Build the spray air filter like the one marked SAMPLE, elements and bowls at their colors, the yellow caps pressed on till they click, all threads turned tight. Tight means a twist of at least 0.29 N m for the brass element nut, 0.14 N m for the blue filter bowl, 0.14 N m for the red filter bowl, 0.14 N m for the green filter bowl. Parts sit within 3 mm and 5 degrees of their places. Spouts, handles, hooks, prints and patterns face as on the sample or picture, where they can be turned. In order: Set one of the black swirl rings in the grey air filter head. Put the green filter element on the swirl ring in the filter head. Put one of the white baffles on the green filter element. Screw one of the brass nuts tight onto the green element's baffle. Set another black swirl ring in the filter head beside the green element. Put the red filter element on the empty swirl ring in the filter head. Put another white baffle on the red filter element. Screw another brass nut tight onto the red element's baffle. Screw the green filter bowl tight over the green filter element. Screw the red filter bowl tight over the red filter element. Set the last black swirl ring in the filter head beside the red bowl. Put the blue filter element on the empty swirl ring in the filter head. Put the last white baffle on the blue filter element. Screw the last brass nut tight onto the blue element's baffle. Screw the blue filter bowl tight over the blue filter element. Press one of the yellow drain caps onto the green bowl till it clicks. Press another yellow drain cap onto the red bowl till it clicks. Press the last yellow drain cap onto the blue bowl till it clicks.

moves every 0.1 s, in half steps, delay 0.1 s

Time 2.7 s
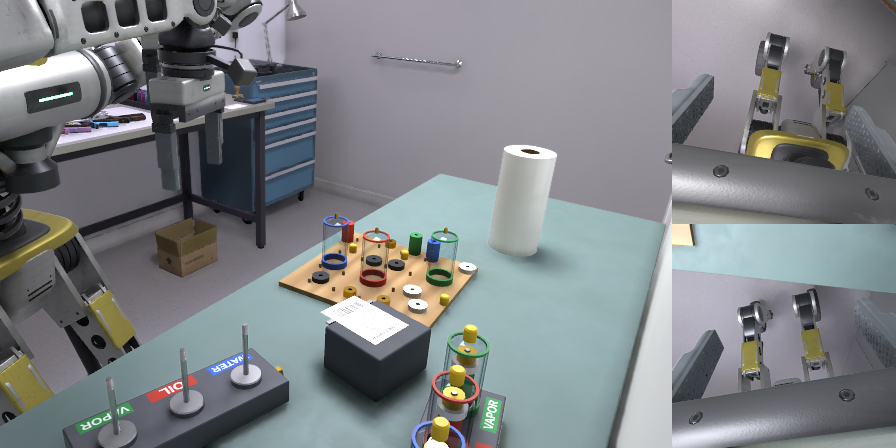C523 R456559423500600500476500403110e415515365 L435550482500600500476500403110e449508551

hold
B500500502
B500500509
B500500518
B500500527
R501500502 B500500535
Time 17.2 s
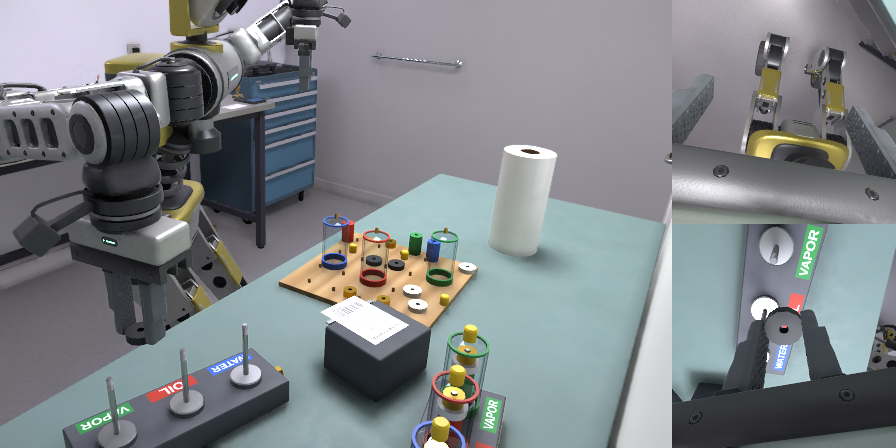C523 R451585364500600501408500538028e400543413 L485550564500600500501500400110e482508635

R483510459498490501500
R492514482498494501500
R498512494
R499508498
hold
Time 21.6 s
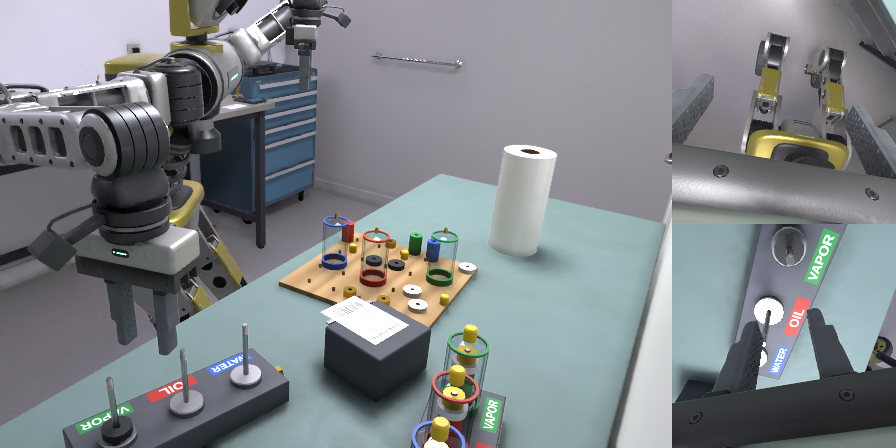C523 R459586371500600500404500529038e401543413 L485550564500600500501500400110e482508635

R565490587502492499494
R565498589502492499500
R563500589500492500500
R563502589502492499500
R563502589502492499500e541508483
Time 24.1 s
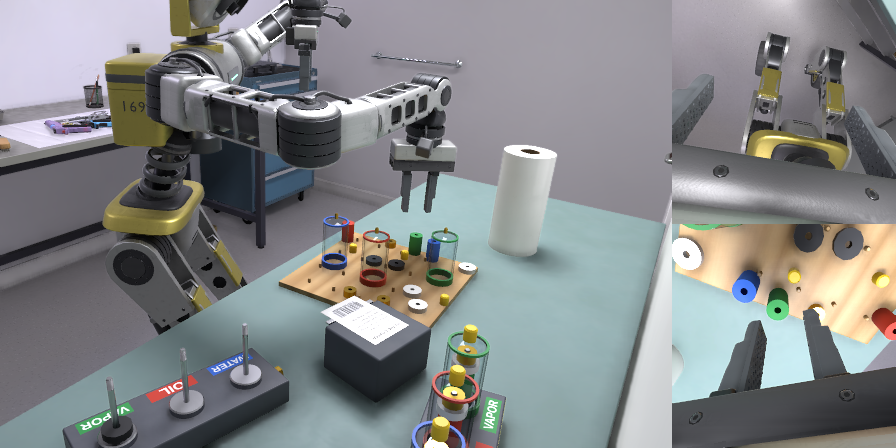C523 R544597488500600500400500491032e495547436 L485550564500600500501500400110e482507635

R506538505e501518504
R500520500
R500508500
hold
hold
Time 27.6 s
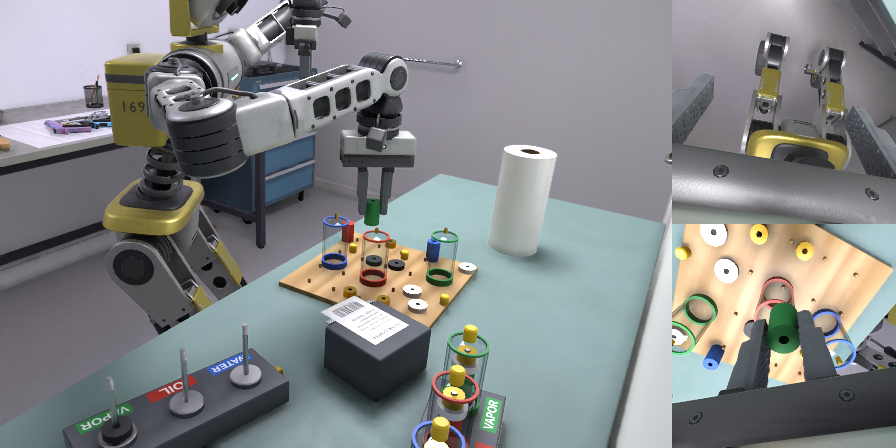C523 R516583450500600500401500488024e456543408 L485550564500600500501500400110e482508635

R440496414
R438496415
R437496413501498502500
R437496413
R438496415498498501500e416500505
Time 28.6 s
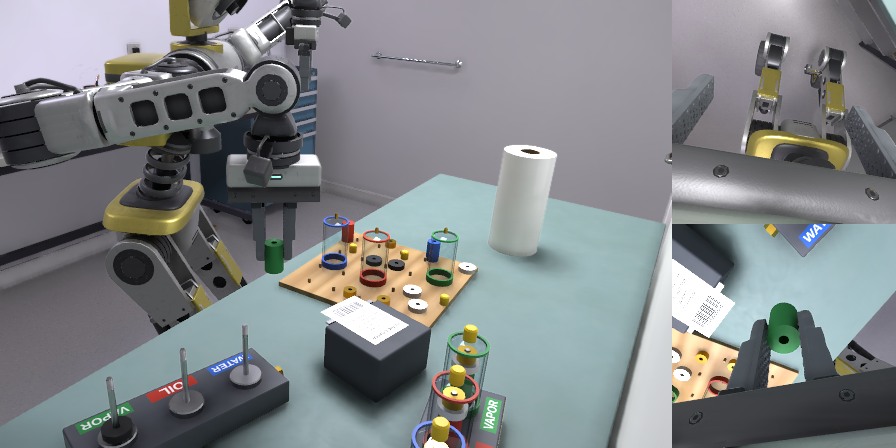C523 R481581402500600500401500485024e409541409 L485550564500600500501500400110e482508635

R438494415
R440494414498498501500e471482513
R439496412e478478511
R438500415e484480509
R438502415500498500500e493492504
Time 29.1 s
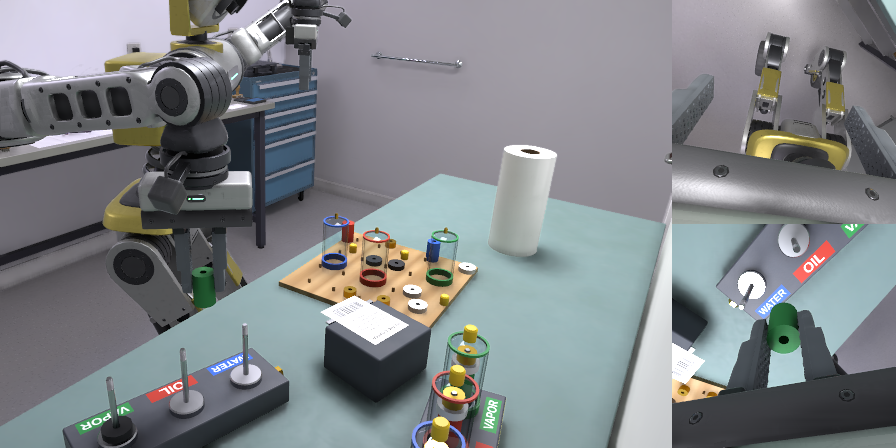C523 R463580378500600500401500484024e401536413 L485550564500600500501500400110e482508635

R440504416e502496499
R448510428498498501500e507500496
R459516444e507504496
R477518465
R491518484
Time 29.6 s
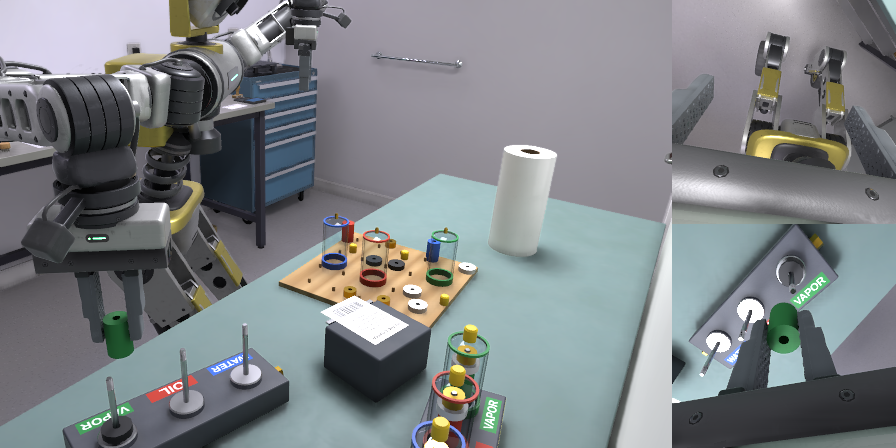C523 R449582359500600500402500483024e402536412 L485550564500600500501500400110e482508635

R497512497
R500506500
hold
hold
hold
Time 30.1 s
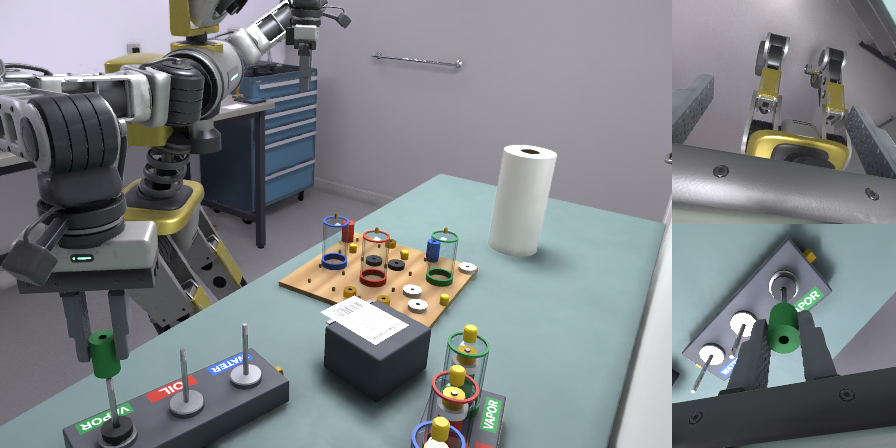C523 R448584358500600500402500483024e402536412 L485550564500600500501500400110e482508635

R500502500
R500506500
R500510500
R500512500
R500512500
R500512500
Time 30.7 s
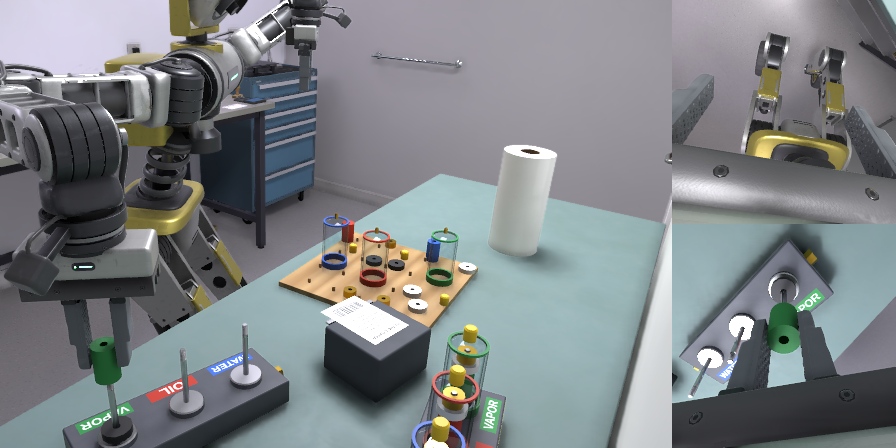C523 R448587358500600500402500483024e402537412 L485550564500600500501500400110e482508635

R500508500
hold
hold
R500524500
R500548500
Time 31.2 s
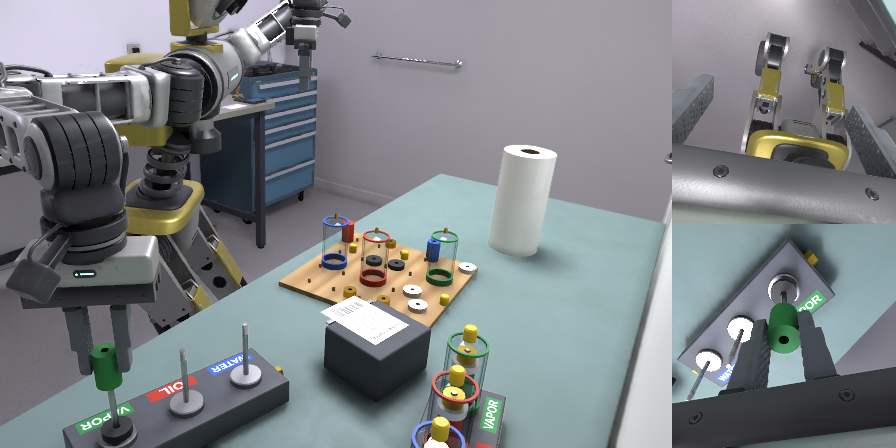C523 R448590358500600500402500483024e401537412 L485550564500600500501500400110e482508635

R500558500
R500554500e501518497
R500540500500498500500
R500522500
R500508500
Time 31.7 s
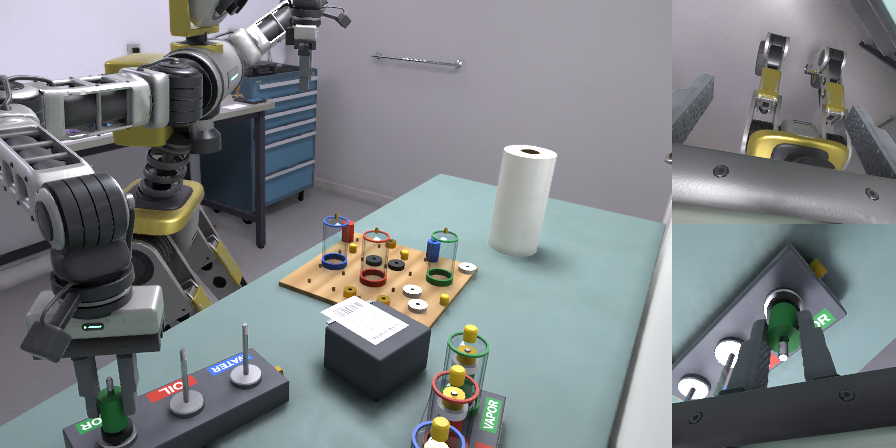C523 R448602358500600500402500482024e402540412 L485550564500600500501500400110e482508635

hold
hold
R500502500500500500510
R500502500500500500509
hold
hold
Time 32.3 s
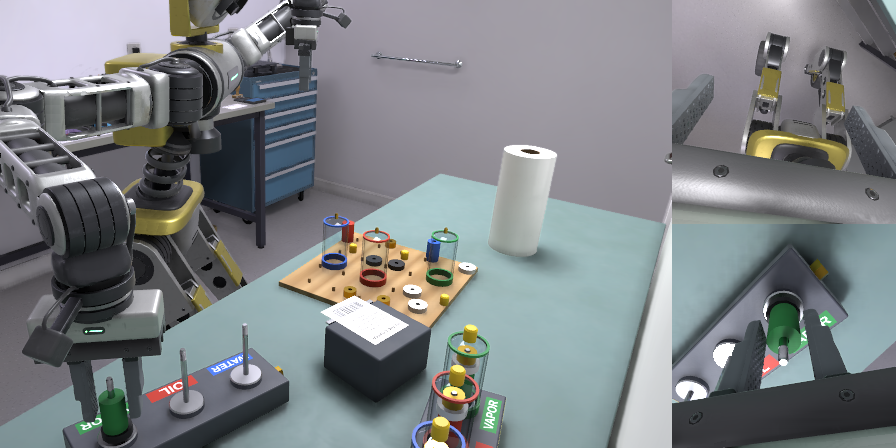C523 R448603358500600500402500482033e402541412 L485550564500600500501500400110e482508635

R500486500
R500462500
R506436505500498500500
R512414511500494500500
R529418527500494500500e504490499
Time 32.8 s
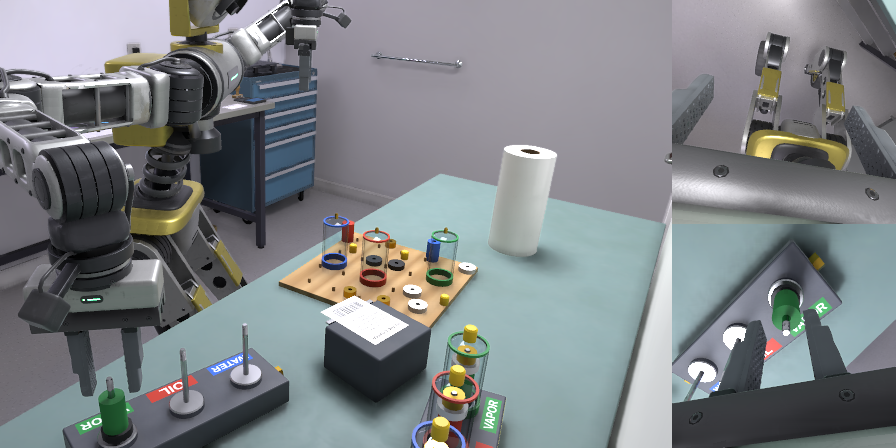C523 R450589359500600500402500480033e401537413 L485550564500600500501500400110e482508635

R555444550501494502500
R575472565
R578490570500496500500
R578502570500494500507
R581510571502494499500
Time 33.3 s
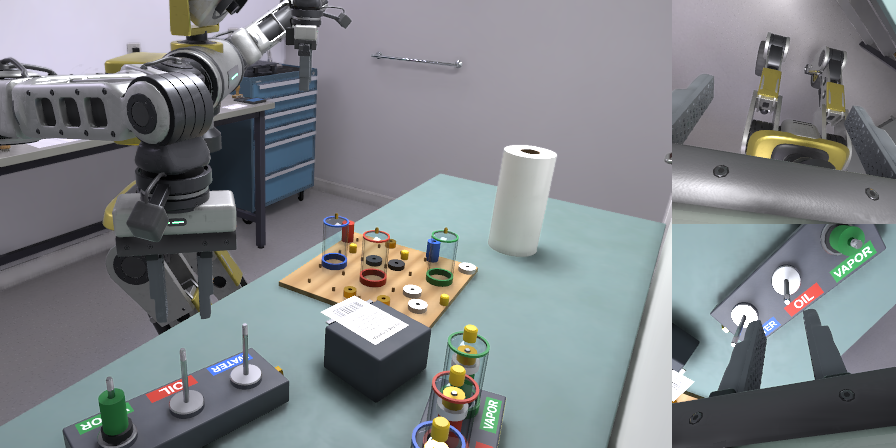C523 R468582375499600499403499475040e406536410 L485550564500600500501500400110e482507635

R581514571502494499500e540508486
R581514571500494500500e543514484
R578514570500496500500
R580514569502496499500
R579516572502494499500
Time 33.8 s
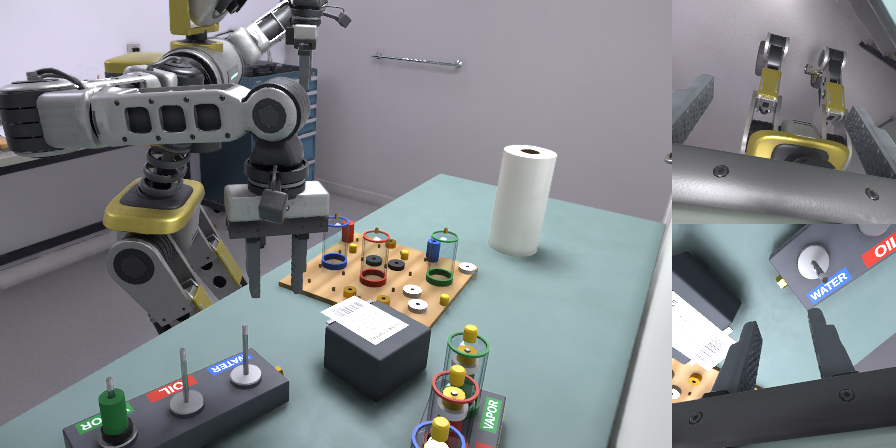C523 R491585395499600500404499470040e420538406 L485550564500600500501500400110e482507635

R581514571499494498500
R580512569499494498500
R578512570500494500500
R578514570500496500500
R578516570502496499500
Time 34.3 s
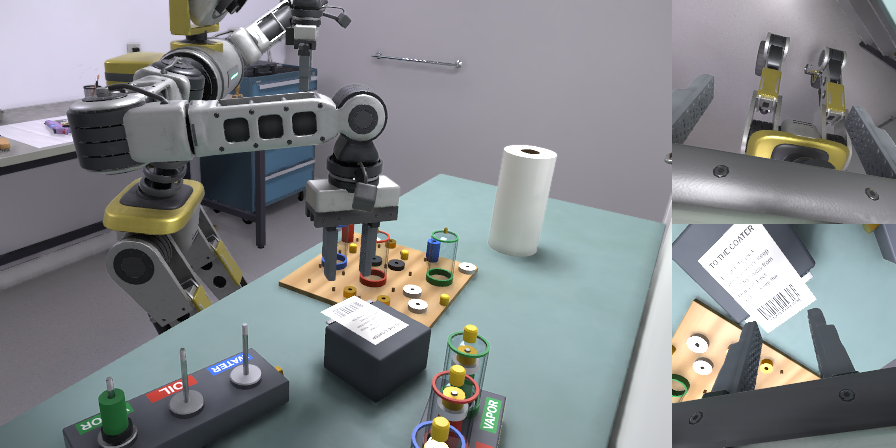C523 R513589415500600500406499465040e442542405 L485550564500600500501500400110e482507635

R578518570502494499500
R578524570499494498500
R575534567499494498500
R569548560500494500500
R555560548500496500500
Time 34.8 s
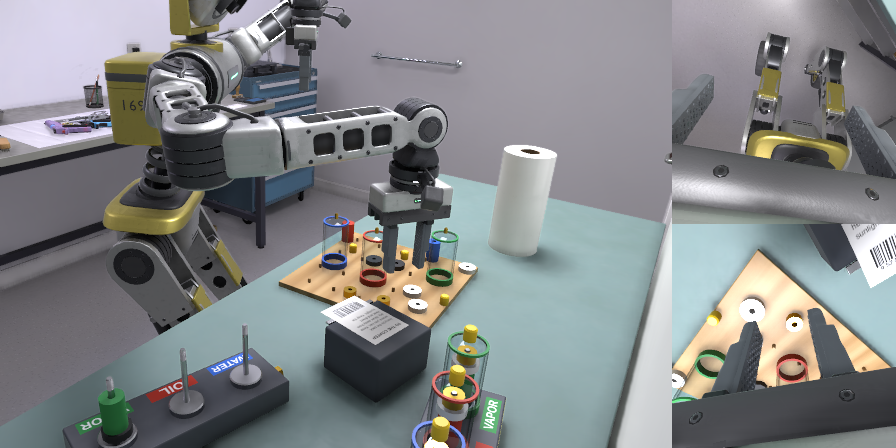C523 R534598433499600500408500460040e466548412 L485550564500600500501500400110e482507635

R535564531499496498500
R517554514499494498500
R506536505
R501518502
hold
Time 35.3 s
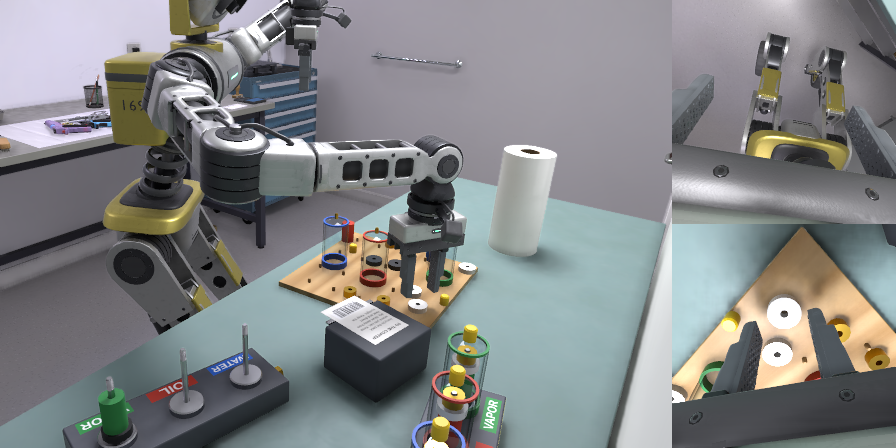C523 R539610438500600500410500457040e471552415 L485550564500600500501500400110e482507635

R499500498
R499500498
hold
R500506500
R500516500
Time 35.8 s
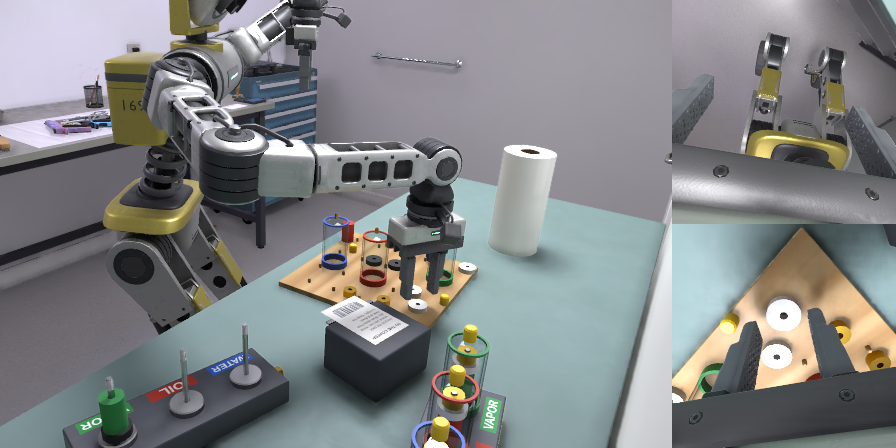C523 R539611438500600500410500457040e471553415 L485550564500600500501500400110e482507635

R500524500
R500524500
R500520500
R500512500
R500506500
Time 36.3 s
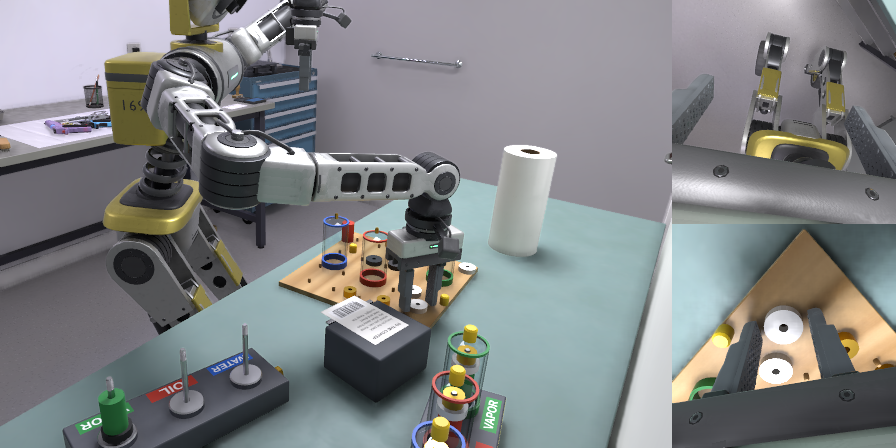C523 R539616437500600500410500457040e471554415 L485550564500600500501500400110e482507635

hold
hold
R500500500500500500481
hold
hold
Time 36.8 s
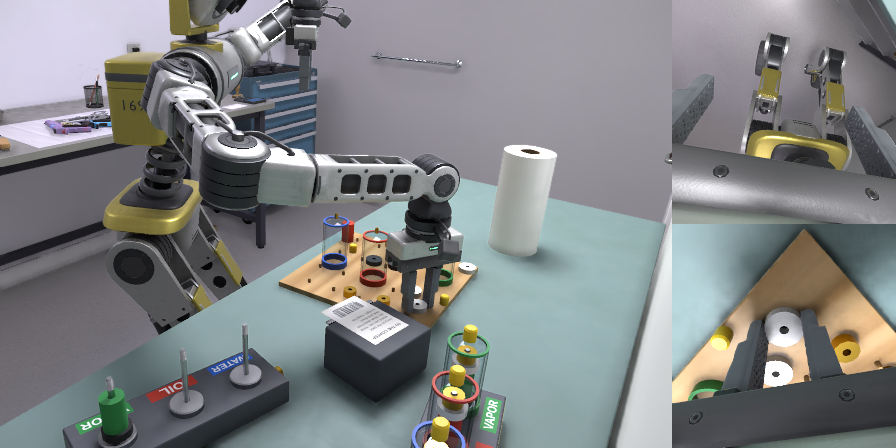C523 R539616437500600500410500457028e471554415 L485550564500600500501500400110e482507635

hold
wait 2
R500474500
R497444497500502500500
R485420486500504500500
R471412473500506500500
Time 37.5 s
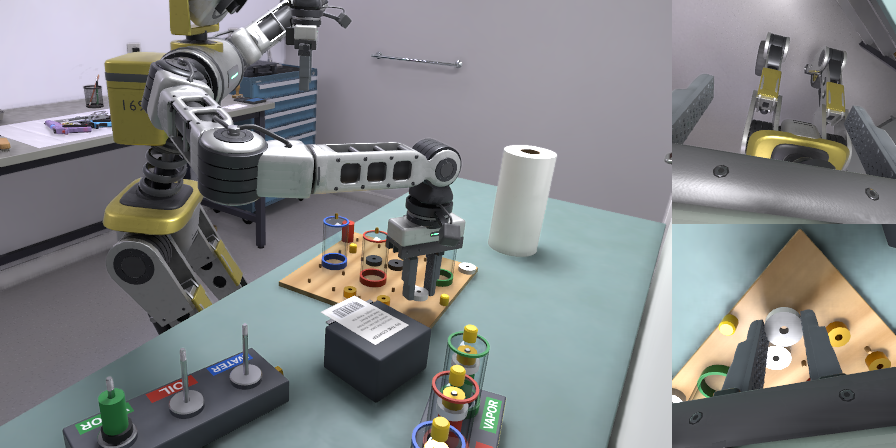C523 R538606436500600500409500459028e469551414 L485550564500600500501500400110e482507635

R451420459501506502500
R437438444501506502500
R427458435500506500500
R422472430500506500500
R419482429501506502500
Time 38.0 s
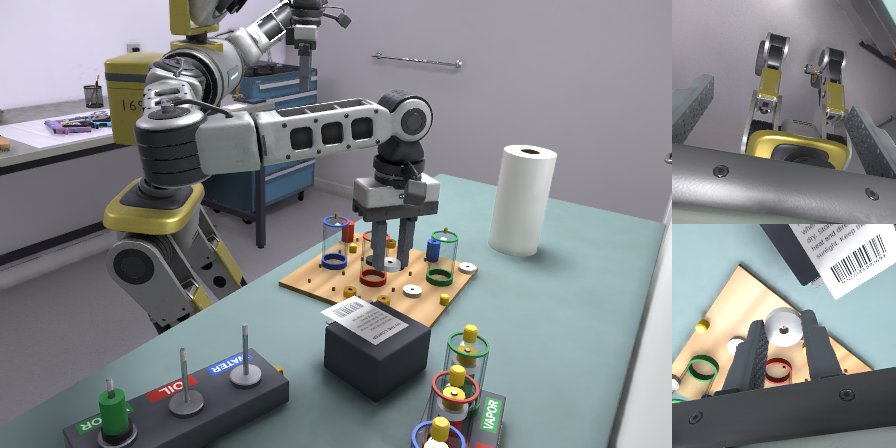C523 R520590421501600500407501464028e450544406 L485550564500600500501500400110e482507635

R419490429501506502500
R419492429e412484492
R419492427500504500500e418488498
R419492427500506500500
R420492426500506500500
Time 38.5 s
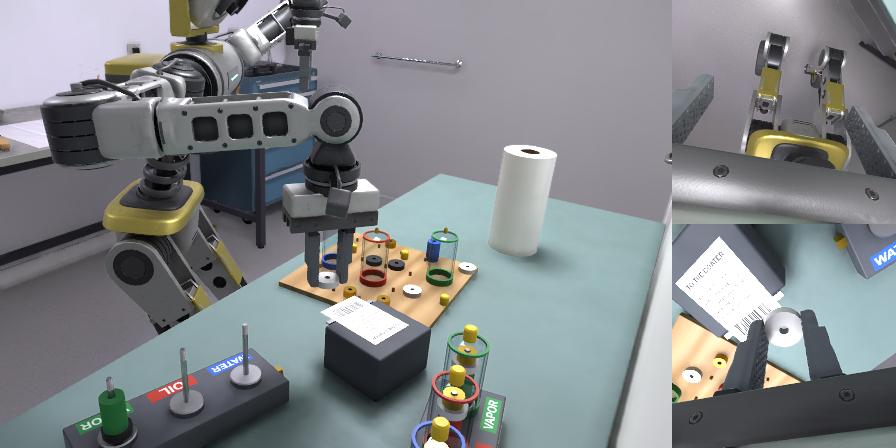C523 R497587401501600500405501469028e425539405 L485550564500600500501500400110e482508635

R419492429501506502500
R419492429501506502500
R419492427498506501500e446498515
R419492427498506501500e452500515
R419492427500506500500
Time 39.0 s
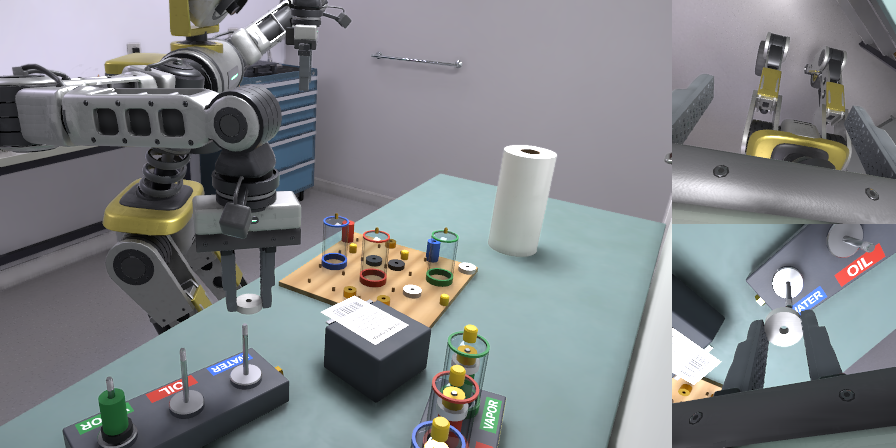C523 R475585381500600500403500474028e409537409 L485550564500600500501500400110e482507635

R419492427500506500500
R419496429498506501500
R422500430498506501500
R433506439500506500500
R447512452500506500500e496506501
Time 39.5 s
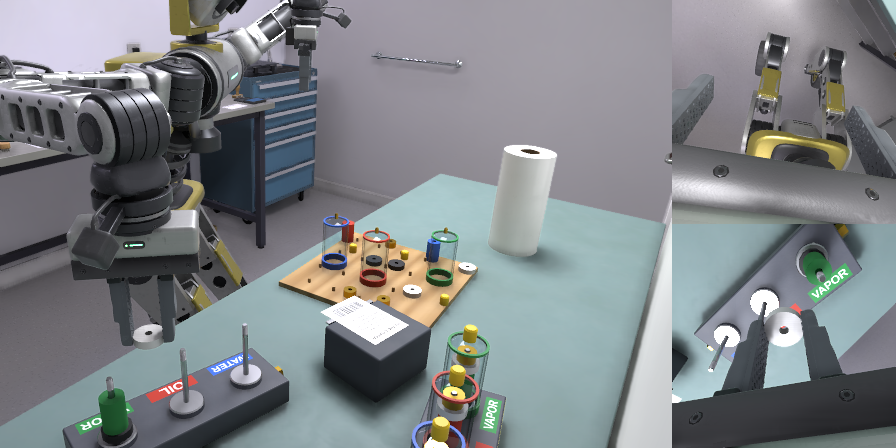C523 R453585362501600501402501480028e402535412 L485550564500600500501500400110e482507635

R468518470499504503500
R485516486
R496512495
R500506500
hold
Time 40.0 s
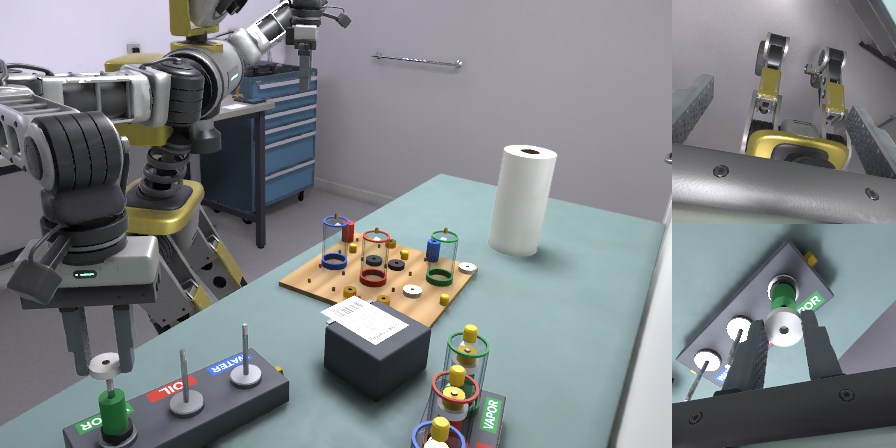C523 R448588357500600500402500481028e402537412 L485550564500600500501500400110e482508635

hold
hold
R500504500
R500508500
R500510500
R500512500
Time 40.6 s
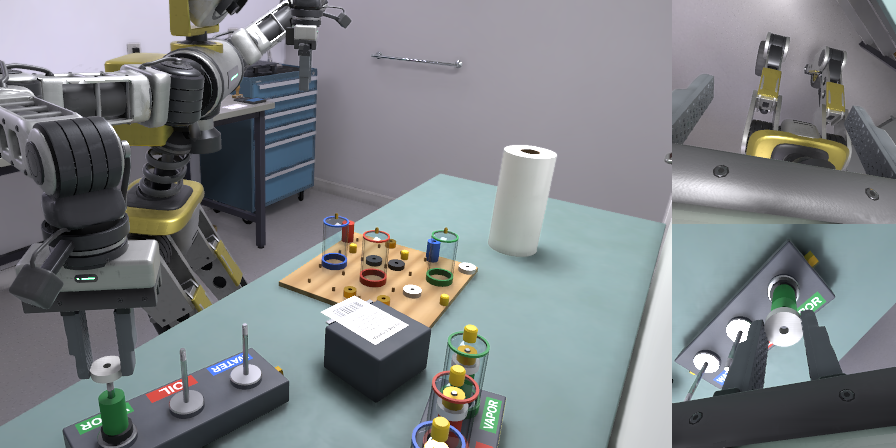C523 R448590358500600500402500482028e402537412 L485550564500600500501500400110e482508635

R500512500
R500510500
R500508500
hold
hold
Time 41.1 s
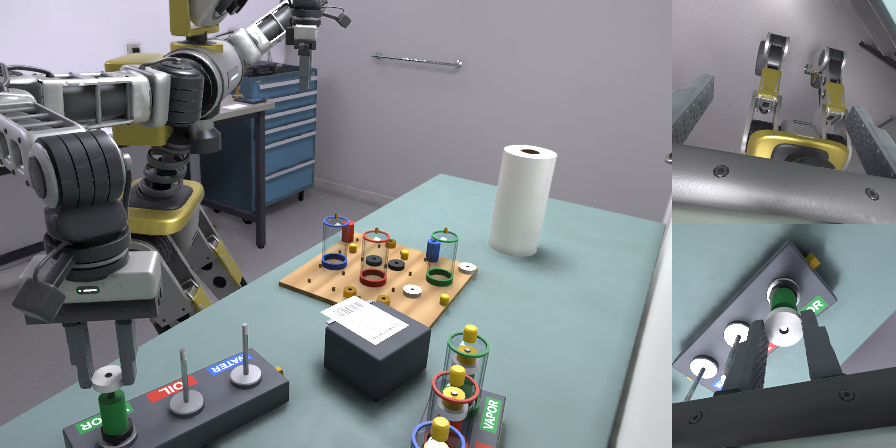C523 R448592358500600500402500482028e402537412 L485550564500600500501500400110e482508635

hold
R500512500
R500524500
R500522500
R500514500
hold
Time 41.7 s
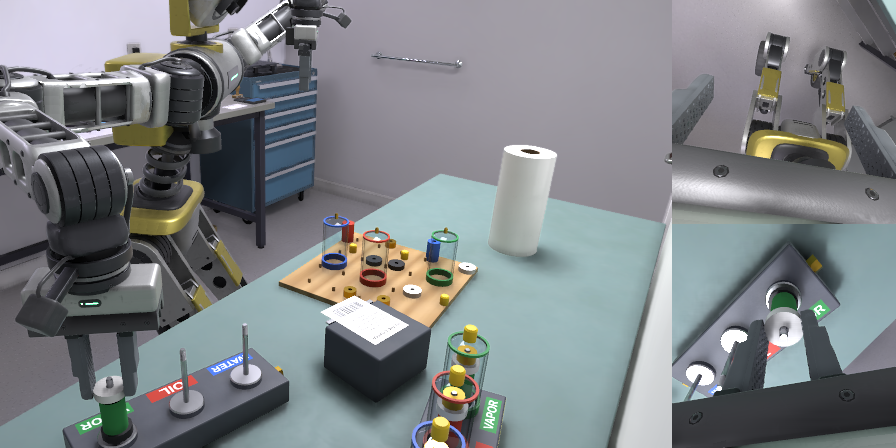C523 R448596358500600500402500482028e402538412 L485550564500600500501500400110e482508635

hold
hold
R500502500500502500511
hold
hold
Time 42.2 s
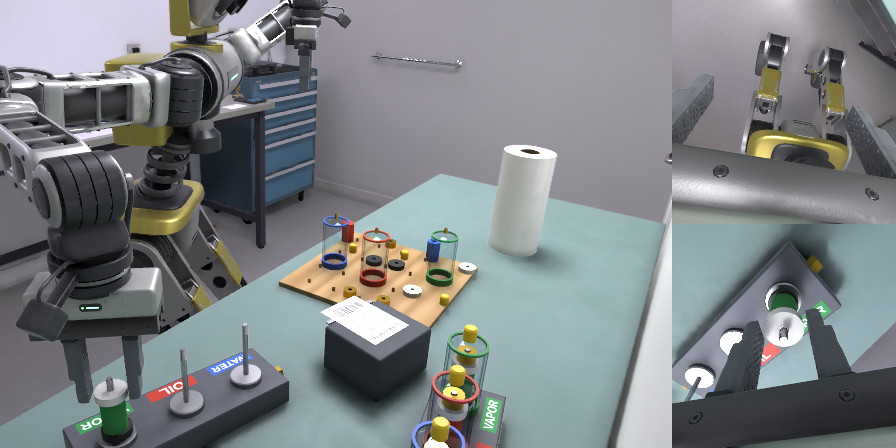C523 R448597358500600500402500482039e402538412 L485550564500600500501500400110e482508635

hold
R500486500500496500500
R500462500500494500500
R512448513500490500500e500496500
R535450539500486500500
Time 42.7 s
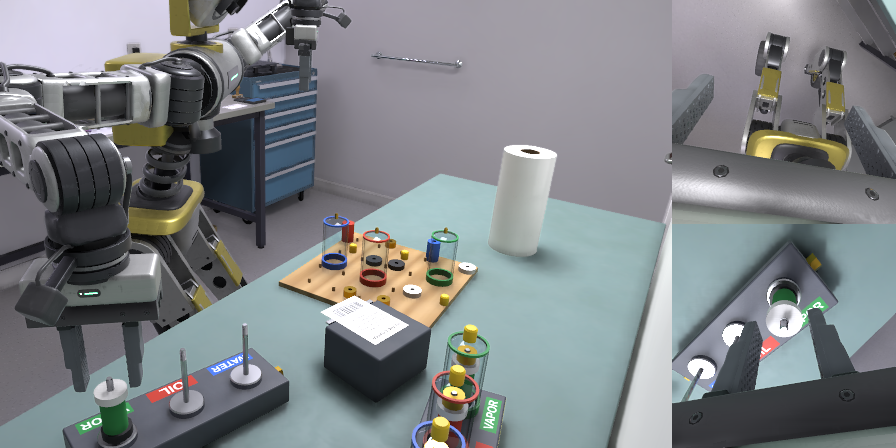C523 R449590359500600500403500478039e402537412 L485550564500600500501500400110e482508635

R556462560500484500500
R566482570500482500500
R569498575500482500500
R572506576502484499500
R572508576502484499490e526510488
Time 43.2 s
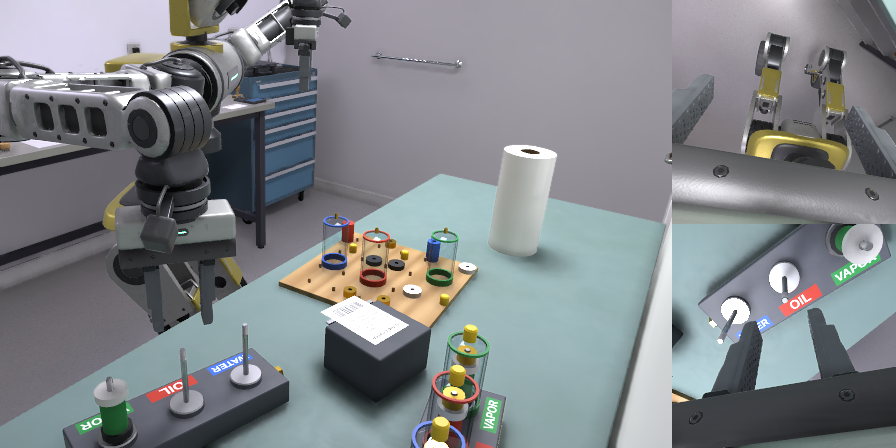C523 R467585378500600500407500462039e404536411 L485550564500600500501500400110e482508635

R569508575500482500500e531512486
R569508575500482500500
R569510575502484499500
R569510575502484499500
R569510575500482500500
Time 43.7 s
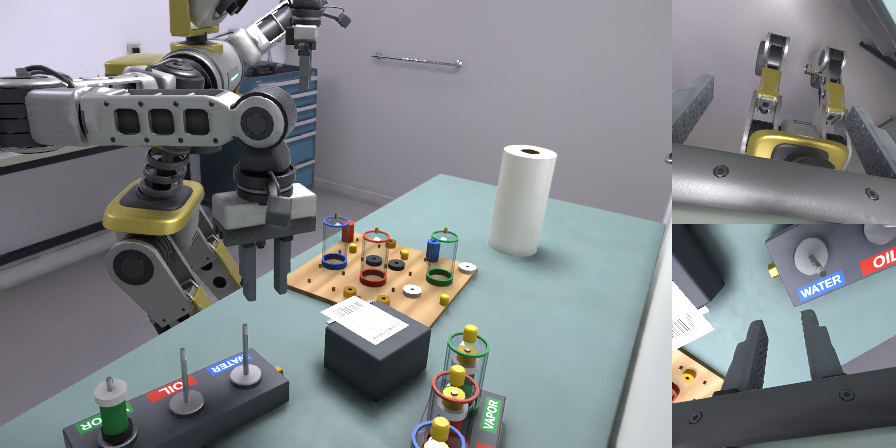C523 R487588398500600500415500448029e415538407 L485550564500600500501500400110e482508635

R572510576500482500500
R572510576502484499500
R569510575501484497500
R569510575499482498500
R569514575500482500500
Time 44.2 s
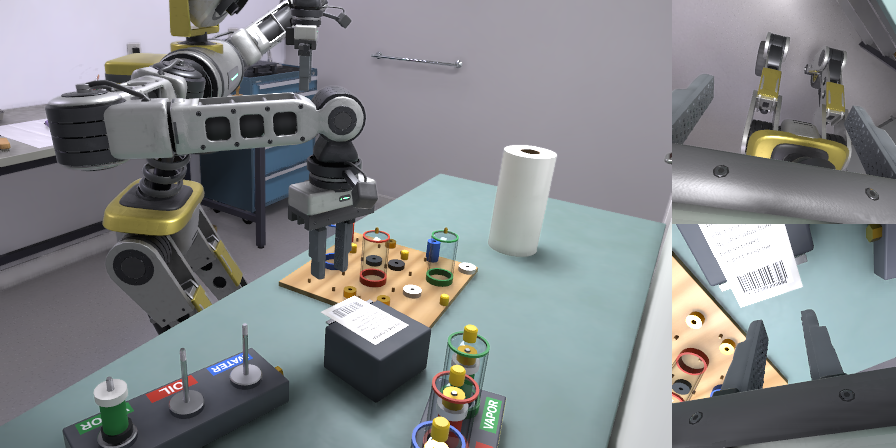C523 R506591419500600500425500434029e436542405 L485550564500600500501500400110e482508635

R569520573500484500500
R566532570500484500500
R560546565502482499500e574518517
R548556552502482499500e557512516
R531560532499484498500e535514512
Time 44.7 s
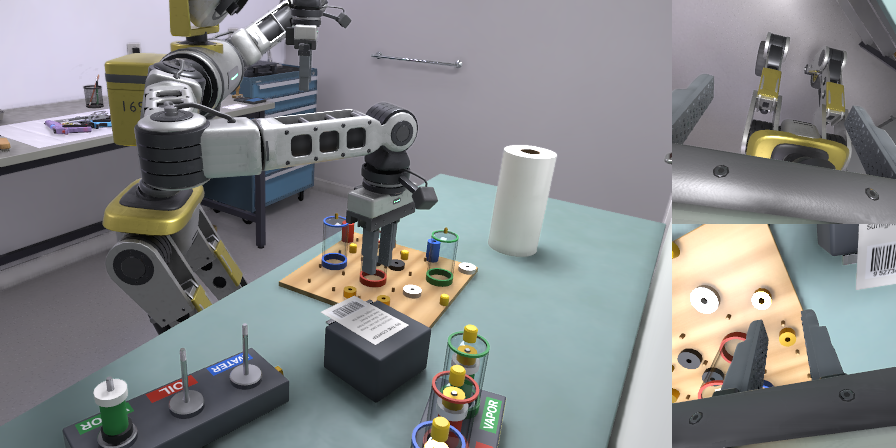C523 R523601438499600500437500423029e458547408 L485550564500600500501500400110e482508635

R515552514499486498500
R504536505500490500500
R500518500500494500500
R500506500
hold
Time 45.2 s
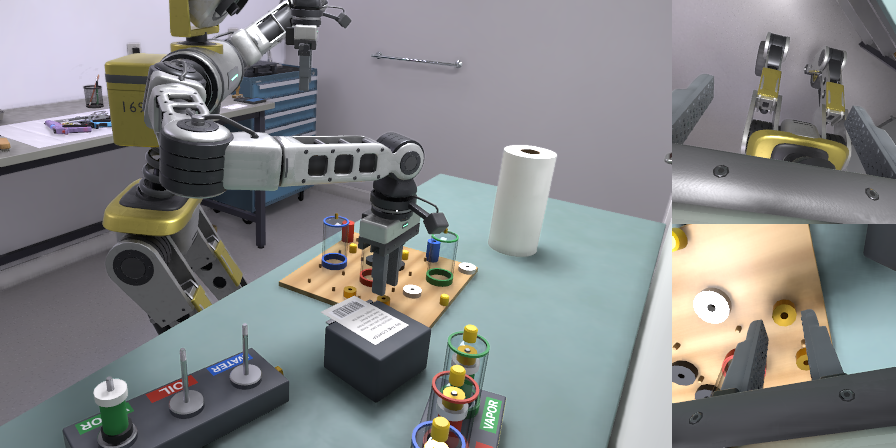C523 R525610440500600500443500418029e460549409 L485550564500600500501500400110e482508635

hold
R500512500
R500524500
R500528500
R500526500
R500518500
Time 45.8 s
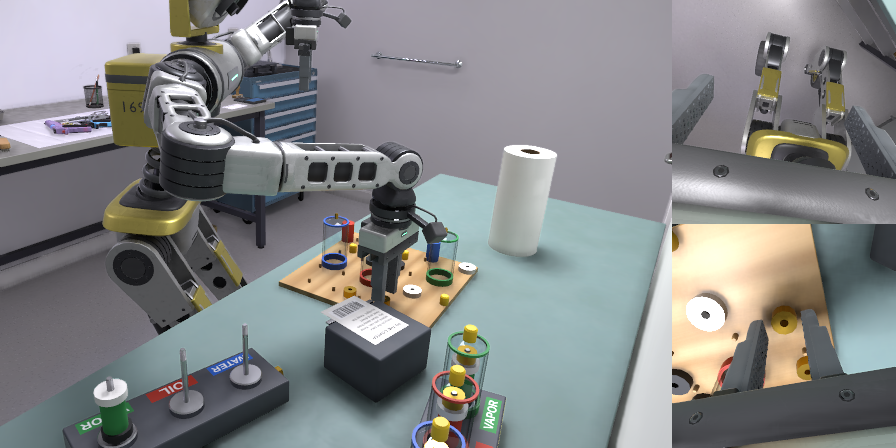C523 R525614440500600500443500418029e460550410 L485550564500600500501500400110e482508635

R500510500
hold
hold
R500500500500500500482
hold
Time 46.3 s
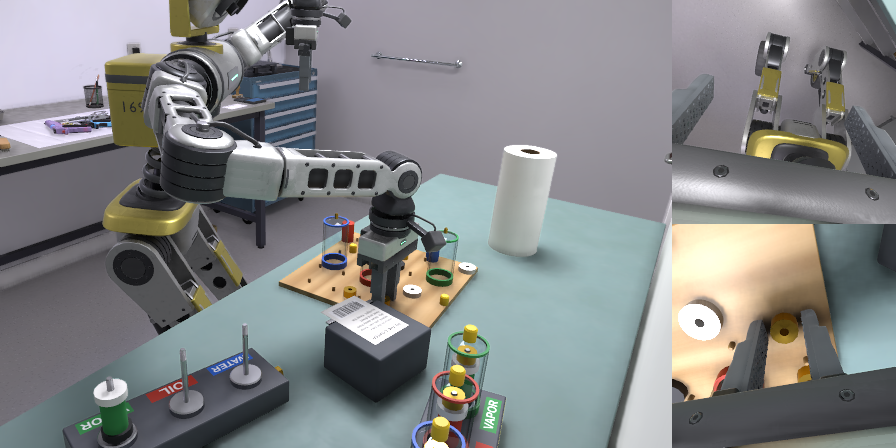C523 R525616440500600500443500418029e461551410 L485550564500600500501500400110e482508635

hold
hold
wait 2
R499476498500504500500
R497448497500506500500
R488424489500510500500
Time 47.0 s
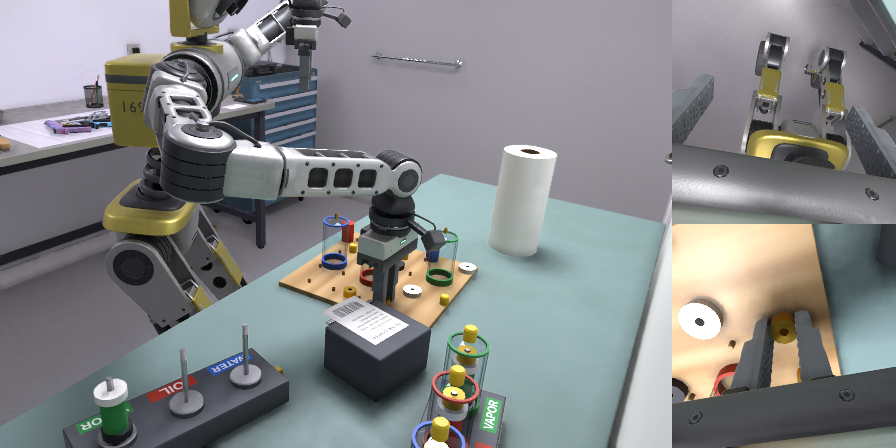C523 R525613439500600500442500419020e460549409 L485550564500600500501500400110e482508635

R478414476500514500500
R462422457500514500500
R447436445500514500500
R438454436500514500500
R434468430501514502500
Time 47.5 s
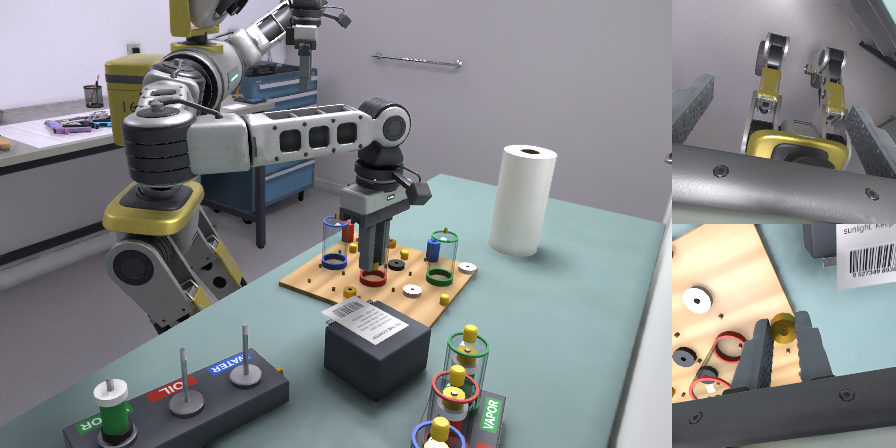C523 R515593429501600500432500427020e444543405 L485550564500600500501500400110e482508635

R433480427501514502500
R433488425500514500500
R431492425500514500500
R429492426500514500500
R431492425498512501500
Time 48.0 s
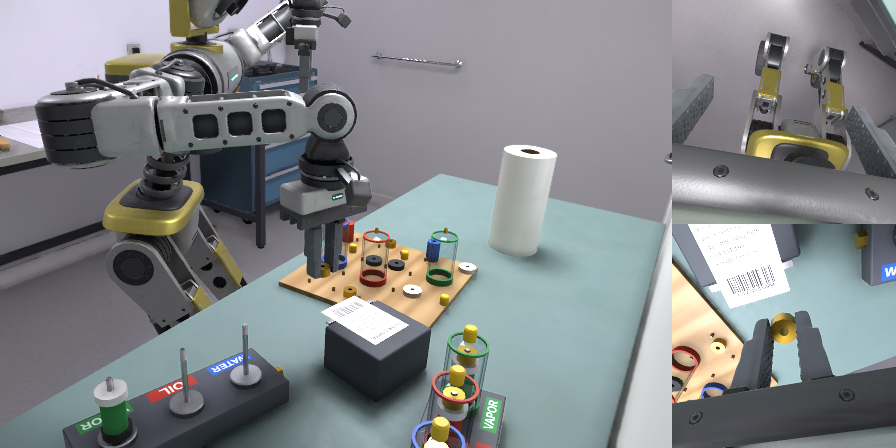C523 R496588409500600501423501437020e422539406 L485550564500600500501500400110e482508635

R431492425498512501500e437496513
R431490425501514502500
R431492425500516500500
R431492425500514500500
R431490425498514501500
